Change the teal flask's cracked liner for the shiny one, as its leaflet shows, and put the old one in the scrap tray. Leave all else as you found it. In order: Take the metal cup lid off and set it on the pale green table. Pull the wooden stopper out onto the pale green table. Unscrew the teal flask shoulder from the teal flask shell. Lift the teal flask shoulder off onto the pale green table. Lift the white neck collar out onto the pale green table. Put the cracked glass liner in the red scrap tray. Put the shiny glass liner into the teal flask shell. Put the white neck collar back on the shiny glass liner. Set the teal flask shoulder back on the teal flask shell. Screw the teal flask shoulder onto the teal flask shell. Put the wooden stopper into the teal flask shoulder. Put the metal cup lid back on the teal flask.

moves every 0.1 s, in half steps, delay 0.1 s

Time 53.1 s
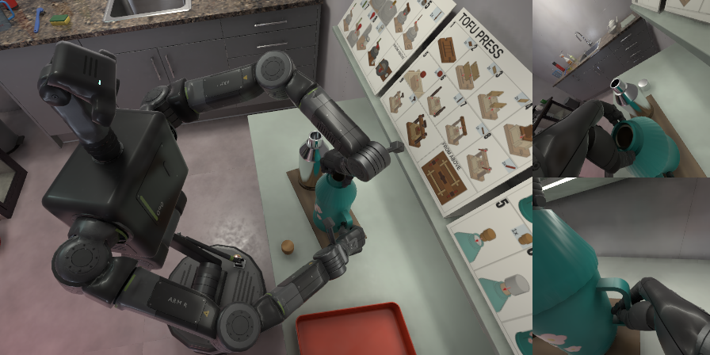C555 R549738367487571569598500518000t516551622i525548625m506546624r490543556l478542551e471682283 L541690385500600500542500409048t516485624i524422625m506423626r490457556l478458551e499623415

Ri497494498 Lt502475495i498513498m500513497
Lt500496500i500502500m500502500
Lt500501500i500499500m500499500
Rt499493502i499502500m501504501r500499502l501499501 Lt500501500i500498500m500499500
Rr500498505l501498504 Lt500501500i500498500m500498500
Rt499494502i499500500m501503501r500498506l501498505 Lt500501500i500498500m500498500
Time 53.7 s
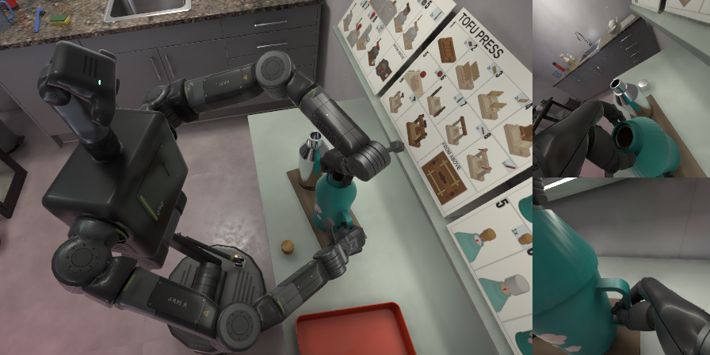C555 R549738367488571569598500518000t516551622i525549625m506547624r490543557l479541552e471682283 L541689385500600500542500409053t515488625i525420626m506421626r490457556l478458551e499623415

Rt500498501i498498499m500501501l500499504 Lt500507499i500494500m500493499r500501502l500501502
Lt500506500i499494500r500501504l500501503
Lt500503500i499497500m500497500r500503505l501502506
Rt501504499i498492497m500497499r500500498l500501498 Lt500499500r500502506l500501503
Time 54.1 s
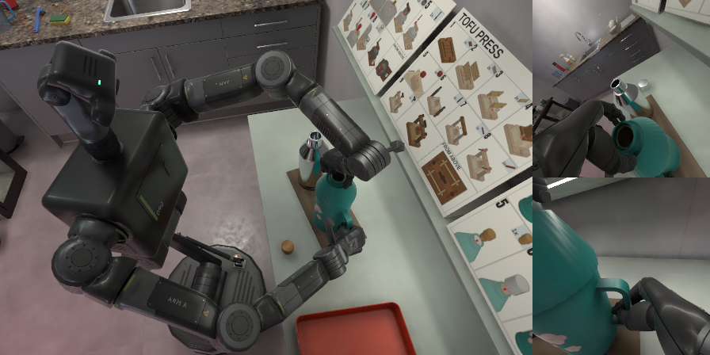C555 R549738367488571569598500518000t516551622i524550625m505546624r490541562l478540556e471682283 L541689384500600500542500409065t515494624i524414626m506414625r490458559l478459553e499623415

Rr500500497l501501498 L498498499500516500500m500501500r500500504l501502503
Rl501501498 L498498499500556500500r500499504l501501503
Rr500501497l500501498 L496498499500592500500r500500502l501501503
Rt500505498i497494498l500500498 L496498499500612500500r500500502e485460550
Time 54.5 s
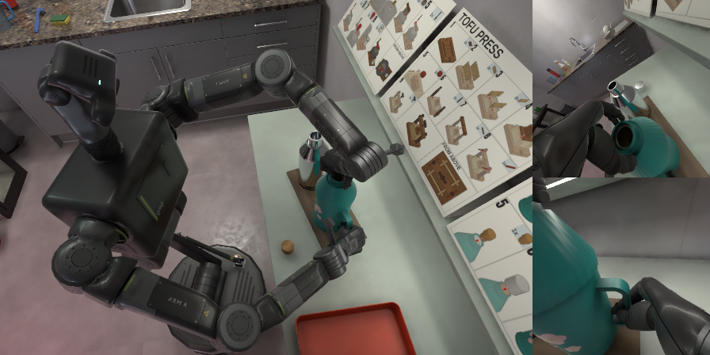C555 R549738367488571569598500518000t516551622i525548625m505546624r490541559l479541554e471682283 L541690384500600500520500402062t515492624i524415626m506415625r490459564l479461558e498620419

Rr499501498l500500498 L496496501500614500500r500501501l500500501
Rr499501498l500501498 L498496501500614500500
Rt500504498 L498498499500614500500e476478581
L498498499498614499500
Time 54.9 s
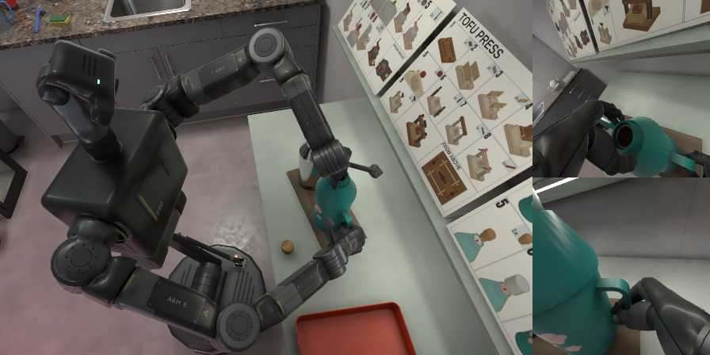C555 R548738367488571569598500518000t516551622i525548625m505546624r490543557l478542551e471682283 L541689385500600500445500417062t515492624i524415626m506415625r490460566l479461559e494614432

L498498499500614500500e468494595
L496498501500614500500
L496498499498612499500e462516597
Rt499492502i499502500m501504501r500499503l501499503 L498500501498610499500
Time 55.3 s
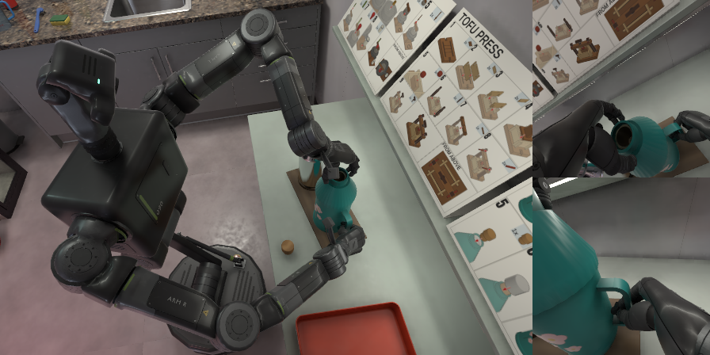C555 R549738367488571569598500518000t516551622i525548625m505546624r490543556l478542551e471682284 L541689384499600501402499480062t515492624i524415626m506415625r490460566l479461559e488614451

Rr500498506l501498505 L499498502498606499500
Rt500498501i498499499m501501500r500498506l501498506 L500496500499594498500e472524557
Rt500505499i497495498m500497499r500500502l500499502 L501498498498580499500
Rt501508497i497492497m500495498r500501498l500501498 L501498498498574499500
